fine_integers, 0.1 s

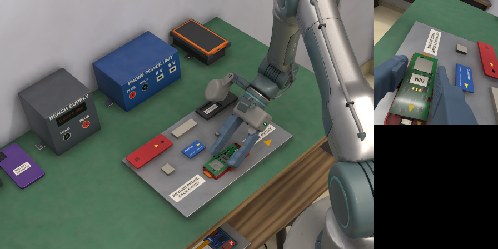R 490 -149 41, 16 81 -56, 99 -16 5, 44. Camera -180 618 1173, 50 -50 -71, -77 -64 -9
48974,-14941,4094,-17776,-15544,-9942,4447

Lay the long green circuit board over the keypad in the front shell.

49048,-14818,4157,-17776,-15542,-9940,4277
